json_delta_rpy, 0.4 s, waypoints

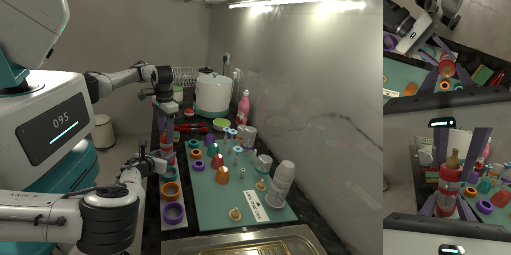R 323 294 57, 21 90 -37, 97 -22 -1, 54. L 322 293 144, 0 -1 -100, -67 74 0, 54. Base. Camera 498 -359 589, -9 86 -51, 99 12 3

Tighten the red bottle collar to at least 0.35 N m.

{"right": {"position": {"x": 0.1, "y": -0.3, "z": -1.0}, "rotation": {"roll": 0.1, "pitch": 0.1, "yaw": 0.1}, "grip": 0.34}, "left": {"position": {"x": 0.7, "y": 0.5, "z": -2.2}, "rotation": {"roll": 0.1, "pitch": -0.2, "yaw": -31.2}, "grip": 0.36}, "base": {"forward": -0.2, "left": 0.0, "turn_left": 0.0}}
